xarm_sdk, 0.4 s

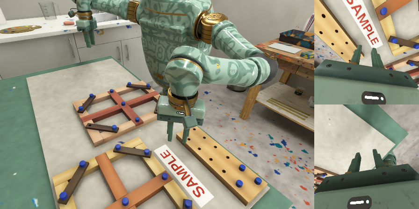R 386 -278 140, 0 -1 -100, -84 -55 0, 36. L 542 417 79, 0 0 -100, 56 -83 0, 29. Base. Camera 839 612 454, -59 -54 -60, -68 73 1
right.set_servo_cartesian([386.5, -278.4, 140.0, -179.9, -0.4, -56.9])
right.set_gripper_position(278)
left.set_servo_cartesian([542.1, 417.0, 78.7, 179.7, -0.1, 33.7])
left.set_gripper_position(224)
base.move(0.0, 0.0, 0.0)

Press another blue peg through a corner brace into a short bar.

right.set_servo_cartesian([386.5, -278.4, 139.9, -179.9, -0.4, -57.0])
left.set_servo_cartesian([506.5, 504.5, 78.9, 179.9, 0.0, 33.8])
base.move(0.0, 0.1, 0.0)
